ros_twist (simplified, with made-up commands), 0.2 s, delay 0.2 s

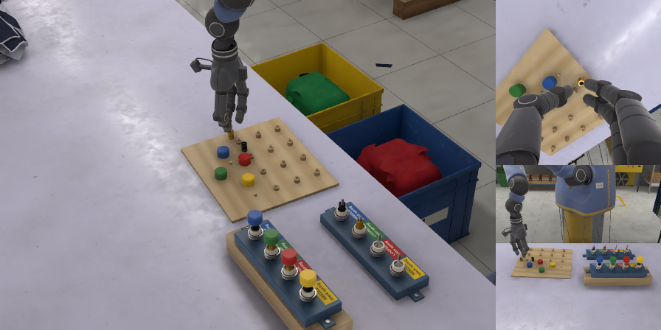R 375 -866 970, 0 1 -100, -100 -4 0, 18, tips 0 -21 177, 15 19 178, -15 20 178. Base. Camera 1848 -162 2124, -71 -32 -62, -38 92 -4

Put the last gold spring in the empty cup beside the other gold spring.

twist: {linear: {x: -0.003, y: -0.003, z: -0.062}, angular: {x: 0.00, y: 0.00, z: 0.00}}
gripper: {position: 0.014}
thumb: {thumb_x: 0.000, thumb_y: 0.005, thumb_z: 0.002}
index: {index_x: 0.000, index_y: -0.005, index_z: 0.002}
middle: {middle_x: 0.000, middle_y: -0.008, middle_z: 0.000}
cmd_vel: {linear: {x: 0.000, y: 0.000}, angular: {z: 0.00}}
